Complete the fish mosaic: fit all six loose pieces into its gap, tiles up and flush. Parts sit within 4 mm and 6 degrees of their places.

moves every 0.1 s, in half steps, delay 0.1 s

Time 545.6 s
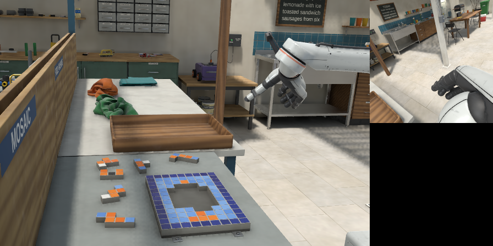C516 R574568584457569559582503557136t521485675i530648677m506649678r482650673l460647646e679538522

hold
B503497500
B509489500
R499500503 B517478500
B526467500
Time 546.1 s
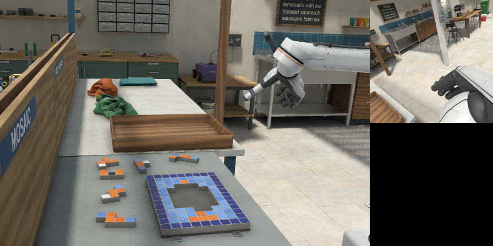C516 R571568586456568559582503557136t521485675i530648677m506649678r482650673l460647646e678538524

B532460500
B536455500
B537453500
B536454500
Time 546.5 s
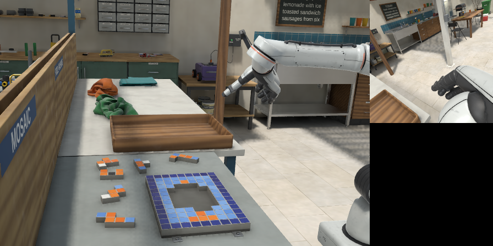C516 R554568602457568559582503557136t521485675i530648677m506649678r482650673l460647646e662538538

B534458500
B529466501
B521474500
B512484500
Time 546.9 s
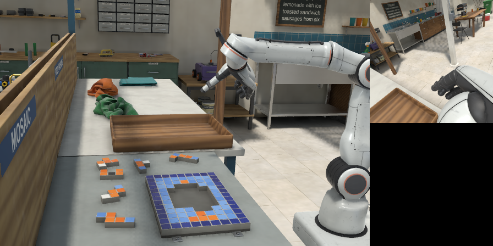C516 R537568617457569558582503557136t521484675i530648677m506649678r482650673l460647646e645538554

hold
hold
B500500500
R500494500e498494501
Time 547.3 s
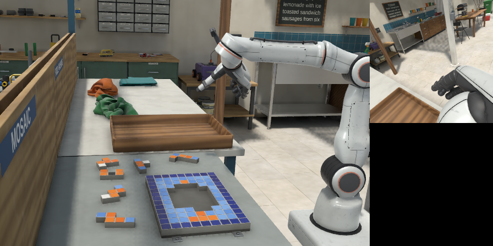C516 R535568618457569559582503557136t521484675i530648677m506649678r482650673l460647646e640538557

R499482503e498480501
R501464502e498466501
R502450499e498458501
R502446499e498458501
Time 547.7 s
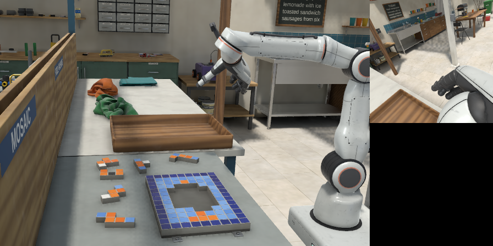C516 R535562619457568559582503557136t521484675i530648677m506649678r482650673l460647646e640534557

R500454500e498460501
R501462502e500460500
R501462502e500458500
R502466499e502458499
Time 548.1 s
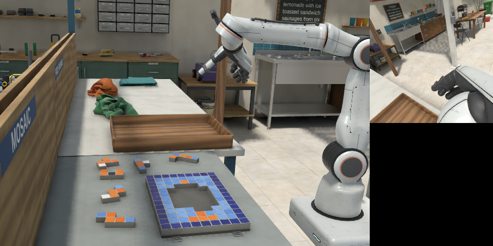C516 R534553619457569559582503557136t521484675i530648677m506649678r482650673l460647646e640525557

R502480499e502468499
hold
hold
hold
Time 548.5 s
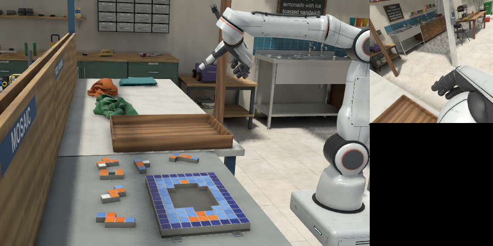C516 R535549619457569559582503557136t521484675i530648677m506649678r482650673l460647646e640519557

hold
R500498500
Ri499500500m500497500
Ri497500500m500473498r500485502l500497502
Ri494500500m501438479r501441491l502469509
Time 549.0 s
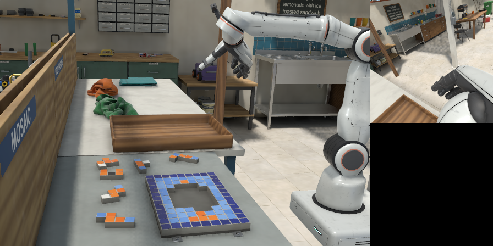C516 R534549619457569559582503557136t521485675i529649677m506646678r482649673l460647646e640519557

Ri493500499m502425446r502417458l509424494
Rm503448440r503433425l510416454
Rm502480460r502472437l506449436
Rr501496469l501488453
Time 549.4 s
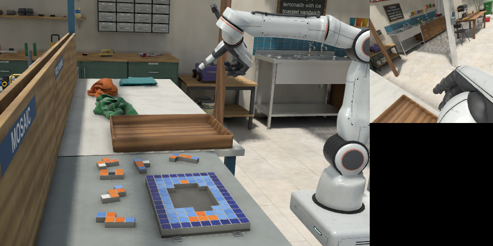C516 R534549619457569559582503557098t521484675i522644678m508564619r485557611l469556619e640519557

Rm500499491r501500493l500502480
Ri500501500r500500497l501502492
R496504489499498498500t500506501i500496500r500500498
R488512468497494499500t500511501i500490500
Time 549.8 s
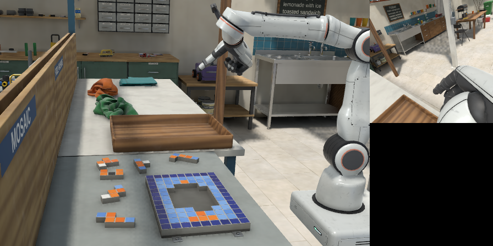C516 R534549619457569558582503557096t522485675i522643678m509562606r486557594l470555585e640519557

R476522445497488497500t500514501i500488500
R468528426497484497500t500513500i500489500
R464534419497482497500t500512500i500488500
R462536418494482495500t500512500i500488500
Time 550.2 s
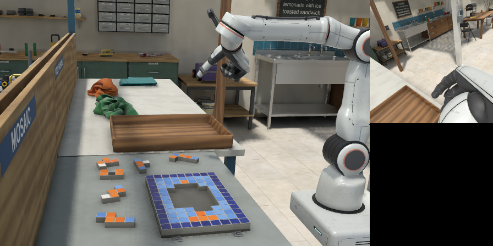C516 R529554605453571553576502564071t522502677i522628678m509562606r486557594l470556585e639519557

R462536418494482495500t500512500i500489500
R461534416494480495500t500510500i500495500
R462536413494480495500t500503500i500497500
R461534416494480495500t500503500
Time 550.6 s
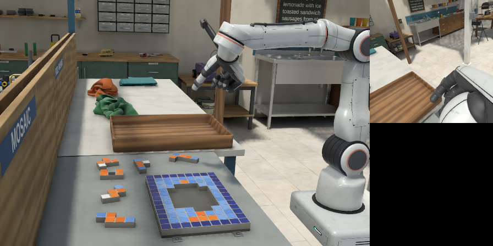C516 R520563586450574545568501574051t522516677i522616678m509562606r486557594l470556585e634519556

R461536416494480495500t500504500i500494500m500500499r500500499l500500499
R461536416496480495500t499502500i499500500r500501500l501500500
R461536416496480495500l501500500
R461536416494480495500r500500501
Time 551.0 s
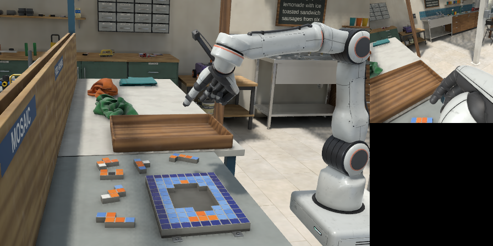C516 R512571566447577536557500582047t521519677i521613678m509562605r486557593l470556584e627520553

R462534418494480495500m500500501
R460534418496480495500
R460536418496480495500
R460536418496480495500
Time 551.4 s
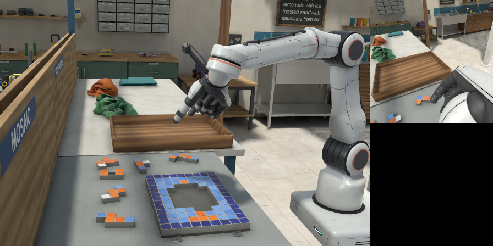C516 R503579547447580527546500589048t521518677i521615678m509562606r486557594l470556585e619522547

R459536416496480495500
R460536418496480495500
R460536418496480495500
R458536419496480495500
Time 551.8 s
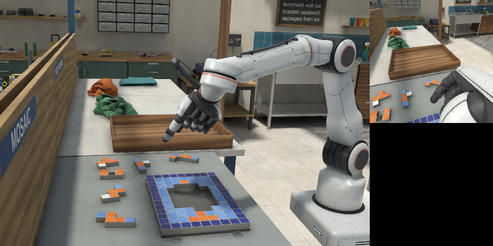C516 R496587531447583520535499594049t521518677i521615678m509562606r486557594l470556585e610526539

R458538419496480495500
R458538419498480494500
R458538419499480496500
R456538419497480497500
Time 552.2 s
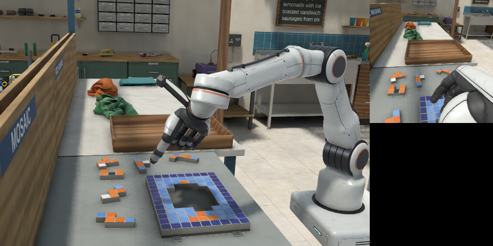C516 R487596512450585513522499598049t521518677i521615678m509562606r486557594l470556585e600532530

R456540419496478495500
R457540423498480494500
R456542426499480496500
R451546425499480496500
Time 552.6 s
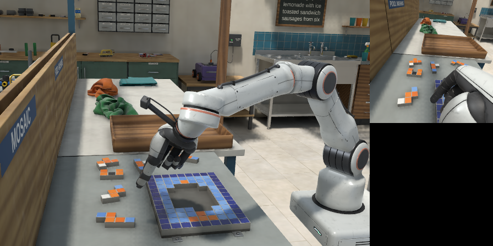C516 R478605494453588505508498600049t521518677i521615678m509562606r486557594l470556585e591542520

R456542440499482496500
R465536463499486498500
R478522484498490501500
R491508497
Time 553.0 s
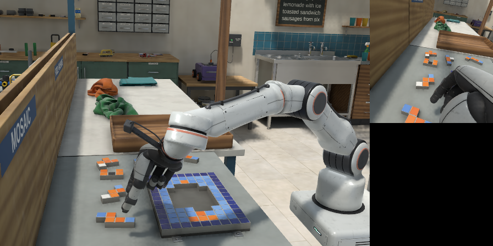C516 R468616479456590500496497600049t521518677i521615678m509562606r486557594l470556585e584554512

hold
hold
hold
hold
hold
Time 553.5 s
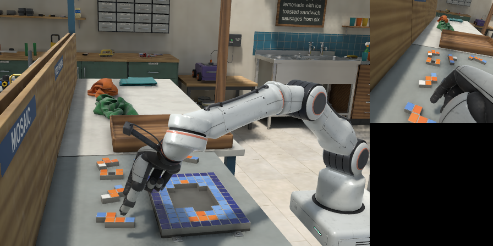C516 R467617479455589499494498600049t521518677i521615678m509562606r486557594l470556585e583554512

R501496504
R501494504
R501496504
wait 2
R491508511
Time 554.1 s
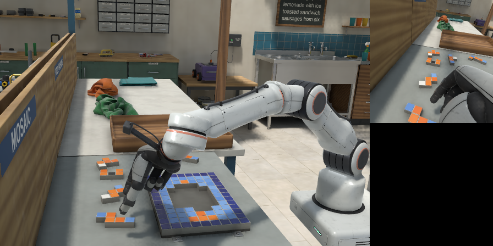C516 R467616479455589499494498600049t521518677i521615678m509562606r486557594l470556585e583554512

R481520519
R473530521
R473530521
R475532520
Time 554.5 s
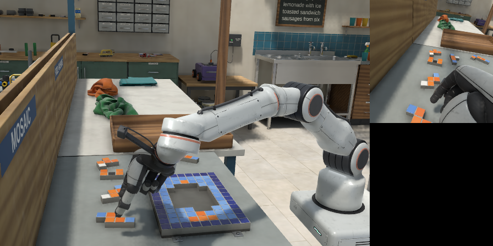C516 R464619482455590499494498600049t521518677i521615678m509562606r486557594l470556585e581557513

R477532520
R483532514
R492526509
R497526505500502500500
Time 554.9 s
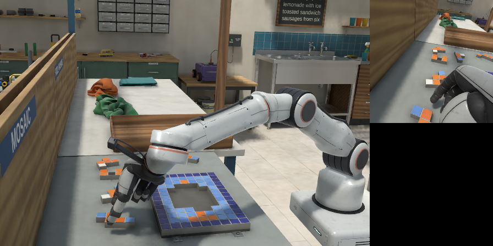C516 R458628485456590499494499600049t521518677i521615678m509562606r486557594l470556585e577560513

R501528504
R501524502
R503516501
R503512503
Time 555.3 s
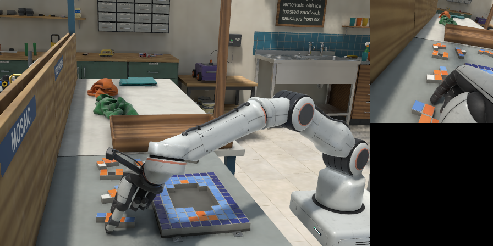C516 R458634486455590499495499600048t521519677i521615678m509562606r486557594l470556585e576562513

hold
R501510502502500499500t499499500
hold
R501508504
R501498502t498498500
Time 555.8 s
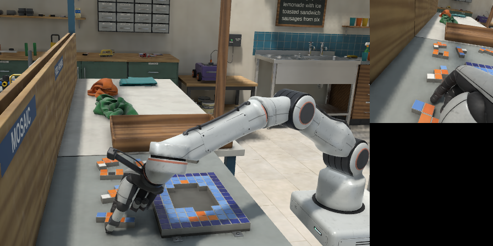C516 R458634486455589498495500600048t522519676i521615678m509562606r486557594l470556585e577561513

R501490502t499502500i501497500
R503488501t499505500i500495500
R503490501i500495500
Rt500505500i500495500m500500499r500500499
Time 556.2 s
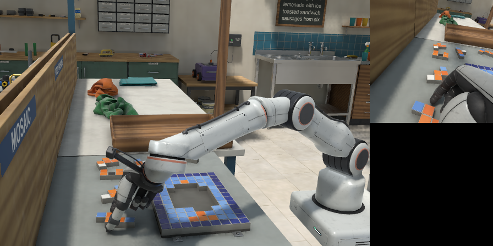C516 R458633486456590499495499600043t521522676i521611678m509562606r486557594l470556585e576562513

Rt501515498i502484498m500500496r500501496l500500497
Rt500502500i500496500m500500499r500500499l499500500
Rm500500501r500500501l500500501
Rt500502500i500497500
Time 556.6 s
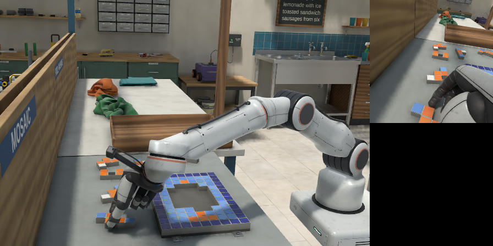C516 R458633486455590499495499600029t522531676i522602678m509562603r486557592l470556583e576562513

Rt501516498i501484497m500500497r500501497l501501498
Rt500501500i499498500m500500501r500500501l501500500
Rt500503500i500497500m500500501r500500501
Rt501513497i502486497m500500498r500500498l500500498
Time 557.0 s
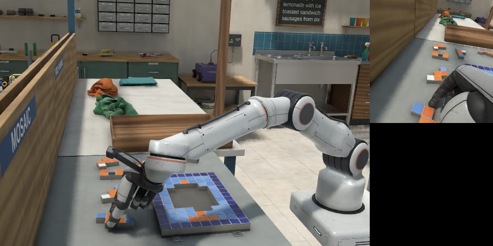C516 R458633486455590499495499600028t522532676i522600678m509561603r486557592l470556583e576562513

Rt502525495i503475494m500500495r500500496l500500496
Rt502527494i503474493r500500496
Rt502528493i503473492m500500495r500500496l501501496
Ri503472492m500500496r500500496
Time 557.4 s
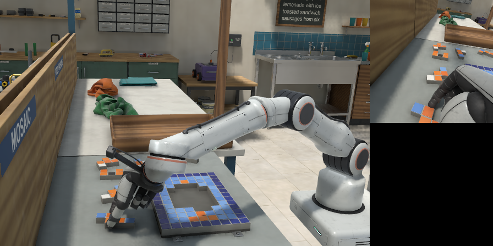C516 R458633486455590499495499600025t522533676i522599678m509561600r486557589l470556580e576562513

Rm500500496r500501496l501501497
Rm500500496r500501496l500501497
Rm500500496r499501496l500501497
R503496501m500501496r499501496l500501497
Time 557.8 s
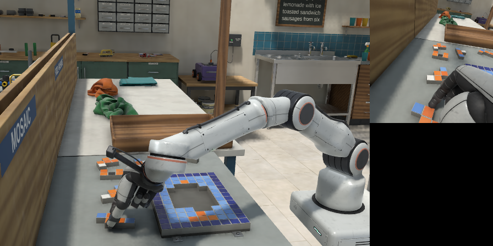C516 R458633486455590499495499600025t522533676i521599677m509561594r486558584l470557576e577562513

R503482503500494500500
R506468505499488498500m500502498r500502498l500501498
R511460507501478496500
R514462510500468494500
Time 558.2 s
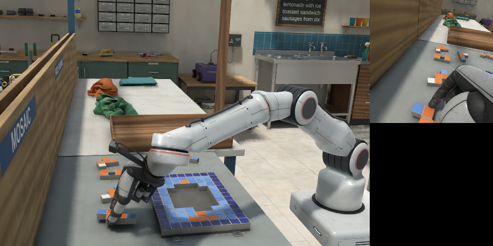C516 R458629486457590496488499599026t521533676i521599677m509563590r486559580l469559573e578558514

R516468512500464492500t501528493m500501499r499502499
R516474510500464492500
R517480507500464494500
R518480509503466495500
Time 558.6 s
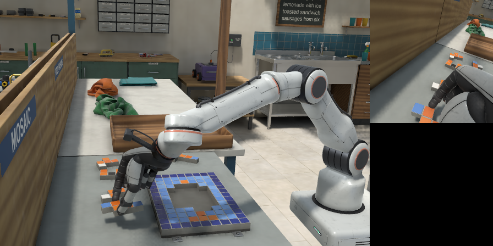C516 R462623487464592486462500592027t520533676i521599677m509564589r485561579l469559572e586545522

R518480511503466495500
R518480509502464493500
R519482509502464493500
R520484510503464495500
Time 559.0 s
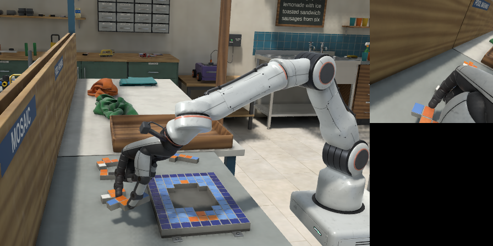C516 R466619488474594479438500579027t520533676i521599677m509564589r485561579l469559572e593537529

R520486510503464495500
R519486509503464495500
R519486509503466497500
R521486508503464497500
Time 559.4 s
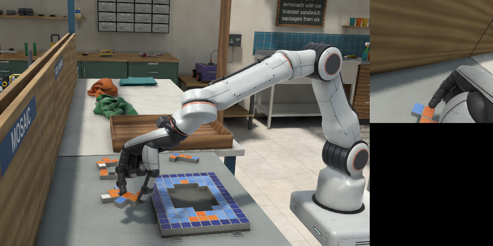C516 R470617489484596476419501559027t520533676i521599677m509564589r485561579l469559572e599531536

R522488510503464495500
R524490509501464496500
R523490507501464497500
R523490507501464497500
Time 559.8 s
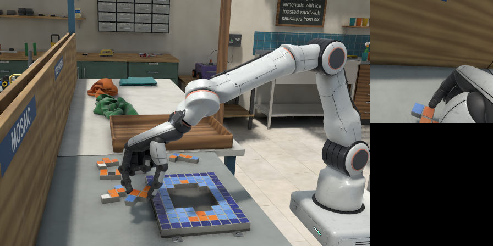C516 R475615490493596475406502534027t520533676i521599677m509564589r485561579l469559572e604527541

R521492508501466497500
R523494507501464497500
R523492507501464497500
R523492507501464497500
